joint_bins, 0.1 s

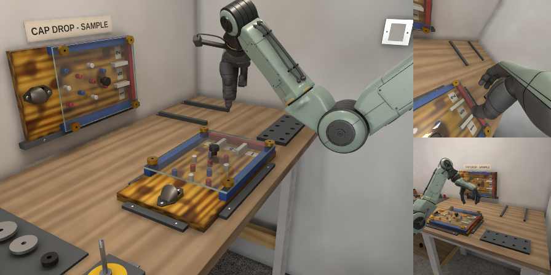R joints -40 35 101 -36 -113 44, 607 308 175, 1 0 -100, 91 -42 1, 60, tips 19 17 149, 31 96 150, 8 96 150, -13 48 80. Torso joints 644. Base. Camera -285 685 455, 87 -30 -39, -33 -95 0

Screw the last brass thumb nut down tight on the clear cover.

128 122 140 131 126 122 133 128 128 128 128 128 128 128 128 128 128 128 128 128 128 128 128
